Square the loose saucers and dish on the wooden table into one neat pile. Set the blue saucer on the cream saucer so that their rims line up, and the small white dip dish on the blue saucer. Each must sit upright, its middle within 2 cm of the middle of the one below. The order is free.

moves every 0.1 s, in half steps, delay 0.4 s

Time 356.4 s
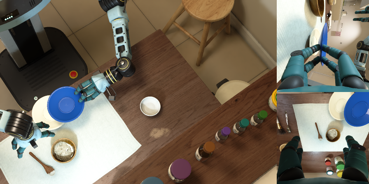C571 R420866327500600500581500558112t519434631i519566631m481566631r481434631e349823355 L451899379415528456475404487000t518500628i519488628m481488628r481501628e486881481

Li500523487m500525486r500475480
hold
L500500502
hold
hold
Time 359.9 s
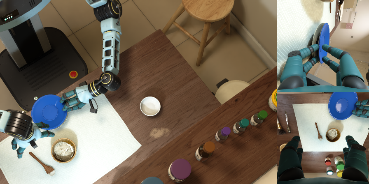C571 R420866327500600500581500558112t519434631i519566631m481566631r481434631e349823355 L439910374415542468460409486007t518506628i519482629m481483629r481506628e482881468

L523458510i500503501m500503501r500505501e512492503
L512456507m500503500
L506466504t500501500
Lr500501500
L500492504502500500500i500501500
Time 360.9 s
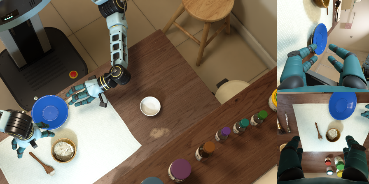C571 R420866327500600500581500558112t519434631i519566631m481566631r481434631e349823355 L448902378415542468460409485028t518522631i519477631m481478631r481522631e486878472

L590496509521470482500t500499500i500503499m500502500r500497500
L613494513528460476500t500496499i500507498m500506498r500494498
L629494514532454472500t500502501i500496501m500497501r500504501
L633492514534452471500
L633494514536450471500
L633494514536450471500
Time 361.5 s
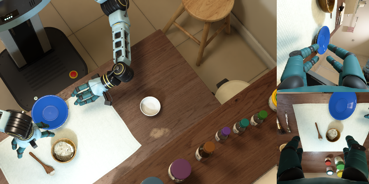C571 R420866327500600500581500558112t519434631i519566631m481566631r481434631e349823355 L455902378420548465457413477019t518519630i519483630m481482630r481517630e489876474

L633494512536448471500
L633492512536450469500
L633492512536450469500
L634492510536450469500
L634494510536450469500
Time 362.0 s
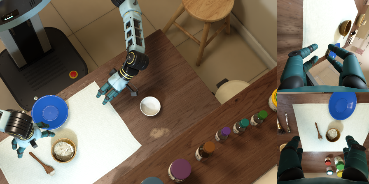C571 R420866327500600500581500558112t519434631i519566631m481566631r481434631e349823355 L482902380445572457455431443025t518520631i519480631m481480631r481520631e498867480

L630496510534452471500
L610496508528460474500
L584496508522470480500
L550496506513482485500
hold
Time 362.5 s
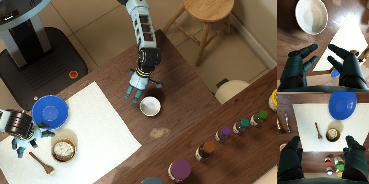C571 R420866327500600500581500558112t519434631i519566631m481566631r481434631e349823355 L510901382477590464469458415025t518521631i519479631m481479631r481521631e503858476

hold
hold
hold
L498498502500500500500
hold
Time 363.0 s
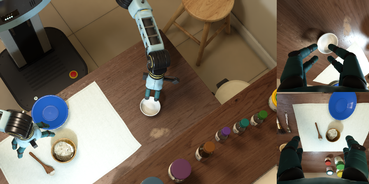C571 R420866327500600500581500558112t519434631i519566631m481566631r481434631e349823355 L528901384495596474483474405025t518521631i519479631m481479631r481521631e503853470

L498510502
L498528502
L496550502
L498564502
L498564502t500497499i500503499m500503499r500497499
L498552502t500494498i500508498m500508498r500492498
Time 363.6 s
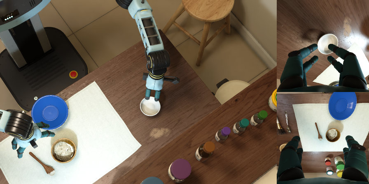C571 R420866327500600500581500558112t519434631i519566631m481566631r481434631e349823355 L528901384496597474483474405025t518521631i519479631m481479631r481521631e503853470

L498536502t500498500i500503500m500502500r500498500
Lt500502501i500498501m500498501r500502501
hold
L498502502
L498500502t500495500i500505500m500504500r500496500
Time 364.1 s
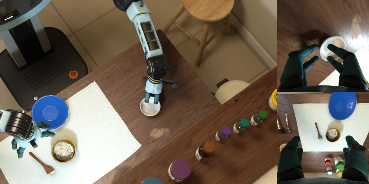C571 R420866327500600500581500558112t519434631i519566631m481566631r481434631e349823355 L528913383496597475483474405020t518518630i519482630m481482630r481518630e501856469

Li500505500
Lt500495500i500505500m500505500r500495500
Lt500495500i500505500m500504500r500496500
Lt500495500i500505500m500504500r500496500
Lt500495500i500505500m500504500r500495500
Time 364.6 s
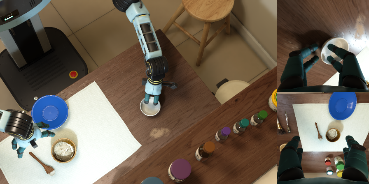C571 R420866327500600500581500558112t519434631i519566631m481566631r481434631e349823355 L527915383496597474483474405021t518518631i519481631m481481631r481519631e501857469

Lt500495500i500505500m500504500
Lt500499500i500501500m500504500r500495500
Lm500505500r500501500
Lt500492496i500513494m500510495r500489495
Lt500483491i500524487m500521488r500478488
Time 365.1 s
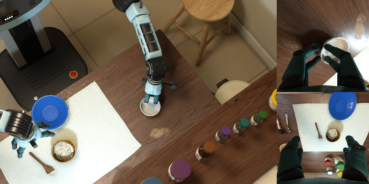C571 R420866327500600500581500558112t519434631i519566631m481566631r481434631e349823355 L527915383496597474483474405005t518510631i519489631m481488631r481512631e501857469

Lt500478488i500530481m500528482r500469481
Lm500526483
Lt501481489m500526483
Lr500472482
hold
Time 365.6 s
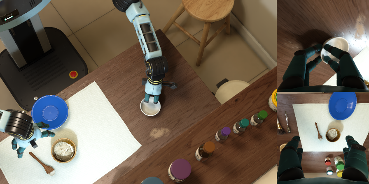C571 R420866327500600500581500558112t519434631i519566631m481566631r481434631e349823355 L527915384496597474483474405000t518508631i519492631m481492630r481509631e501857469

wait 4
L498496502
hold
hold
hold
L492474499
L482450499500502500500
L456428497500508500500
L428424493500518500500e506492504
L396442490500526500500e500504502
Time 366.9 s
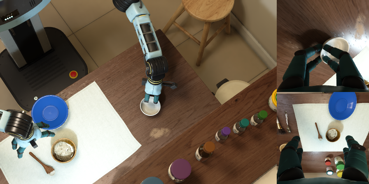C571 R420866327500600500581500558112t519434631i519566631m481566631r481434631e349823355 L527915383496597475483474405000t518507630i519492630m481492630r481508630e501857469

L373464486500534502500
L357484485500538502500
L351494483500542502500
L349498484502542502500
L349500484502542502500
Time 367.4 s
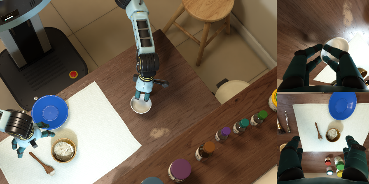C571 R420866327500600500581500558112t519434631i519566631m481566631r481434631e349823355 L515903382494597475474474407000t518507630i519492630m481492630r481508630e502855471

L349500484500542502500
L347500484500542502500
L347498482500542502500
L349498482500542500500
L351498483500542500500
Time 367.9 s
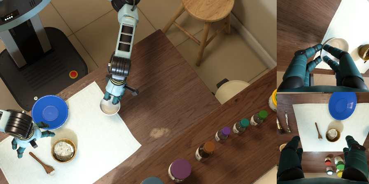C571 R420866327500600500581500558112t519434631i519566631m481566631r481434631e349823355 L486902379487597478449475418000t518507630i519492630m481492630r481508630e500858467

L353500485500540500500
L359504485500538502500
L369510488500532502500
L394516490498524502500
L422520494498516502500e458516473
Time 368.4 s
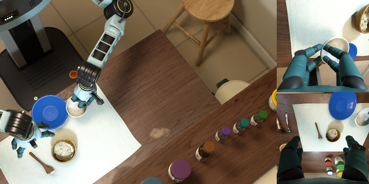C571 R420866327500600500581500558112t519434631i519566631m481566631r481434631e349823355 L455902375482597483427475436000t518507630i519492630m481492630r481508630e493861457

L456516499
Lt501482490i499528482m499527482r499472481
L494502502
hold
hold
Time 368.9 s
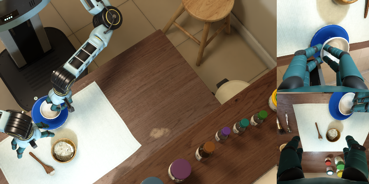C571 R419866327500600500581500558112t519434631i519566631m481566631r481434631e349823355 L432905373478597487417475451000t518507630i519492630m481492630r481508630e482862446

hold
hold
hold
L502498504
hold
hold
L502500502
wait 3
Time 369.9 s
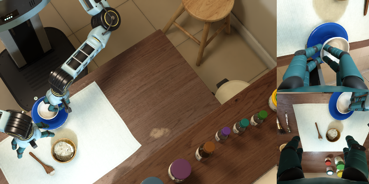C571 R420866327500600500581500558112t519434631i519566631m481566631r481434631e349823355 L431906373478597487416474452000t518507630i519492630m481492630r481508630e481864446

L500512504
L502526504
L502534504
L502532502
L500520502
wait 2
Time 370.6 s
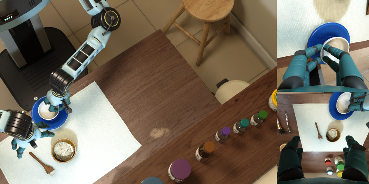C571 R420866327500600500581500558112t519434631i519566631m481566631r481434631e349823355 L431909373478597487416474452000t518507630i519492630m481492630r481508630e480864446

Lt501482491i499528482m499527482r499471481
hold
hold
Lt501491496i499515493m499515493r499484492
Lt500500499i500499500m500499500r500501500
Lt500502500i500498500m500498500r500502500
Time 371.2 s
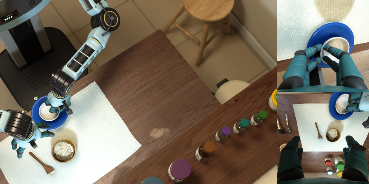C571 R420866327500600500581500558112t519434631i519566631m481566631r481434631e349823355 L431912373478597487416474452000t518507630i519492630m481492630r481508630e480866447

Lt500504500i500496500m500496500r500504500
Lt500508500i500492500m500492500r500508500
Lt501509500i500491500m500491500r500509500
Lt501506500i500494500m500494500r500505500
Li500498500
L502490502t500503500i500497500m500497500r500503500
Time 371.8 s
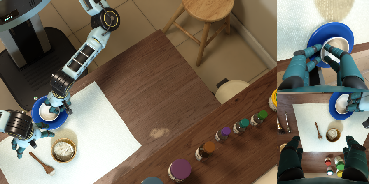C571 R420866327500600500581500558112t519434631i519566631m481566631r481434631e349823355 L431912373478597487416474452004t518510631i519490631m481490630r481511631e480865447

L502474502
L502448504t500510500i500489500m500490500r500510500
L499420508
L501400518t500510500i500489500m500489500r500511500
L501388534t500518500i500481500m500481500r500519500
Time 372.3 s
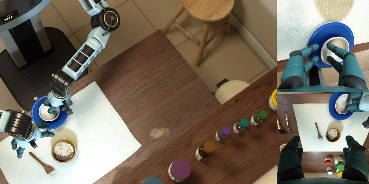C571 R420866327500600500581500558112t519434631i519566631m481566631r481434631e349823355 L431912373478597487416474452021t519519631i519482631m481481630r481519631e480865447

L503394542t500510500i500490500m500489500r500510500
L503412540t500517500i500483500m500482500r500518500
L502440530t500523500i500476500m500476500r500524500
L501466518t500521501m500478501
Li500483499m500483500r500517499
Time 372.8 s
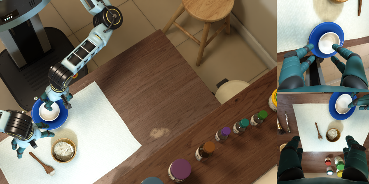C571 R420866327500600500581500558112t519434631i519566631m481566631r481434631e349823355 L431897375478597486417474452051t519534631i519467631m481467631r481533631e483860446

Lt500507499i500491499
hold
hold
hold
hold
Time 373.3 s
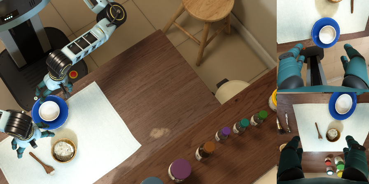C571 R420866327500600500581500558112t519434631i519566631m481566631r481434631e349823355 L432885380478597487416474452107t519562632i519439632m481438632r481561631e486857446

hold
hold
hold
hold
hold
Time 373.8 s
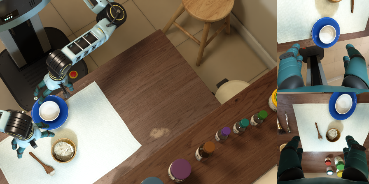C571 R420866327500600500581500558112t519434631i519566631m481566631r481434631e349823355 L432885380478597487416474452112t519566631i519434631m481434631r481566631e486856446

hold
hold
hold
hold
hold
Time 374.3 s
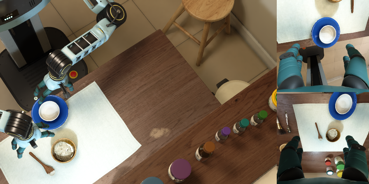C571 R420866327500600500581500558112t519434631i519566631m481566631r481434631e349823355 L432885380478597487416474452112t519566631i519434631m481434631r481566631e486856446

done
